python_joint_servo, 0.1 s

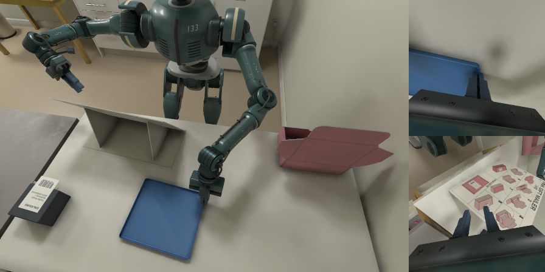R joints 131 112 -115 113 -59 83 -159, 332 -392 179, 31 64 -70, 11 71 69, 30. L joints 69 27 -69 64 59 -72 29, 656 198 19, 37 -4 -93, 9 100 0, 3. Torso joints 331. Base. Camera 843 241 738, -54 -11 -83, -18 98 -1
right.servo_j([2.278, 1.950, -2.001, 1.980, -1.034, 1.455, -2.772])
right.gripper.move(0.030)
left.servo_j([1.211, 0.475, -1.208, 1.116, 1.022, -1.262, 0.514])
left.gripper.move(0.003)
torso.move(0.331)
base.move(0.000, 0.000, 0.000)

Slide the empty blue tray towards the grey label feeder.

right.servo_j([2.277, 1.951, -2.003, 1.979, -1.035, 1.454, -2.775])
left.servo_j([1.244, 0.333, -1.247, 1.008, 1.006, -1.247, 0.565])
left.gripper.move(0.000)
torso.move(0.332)
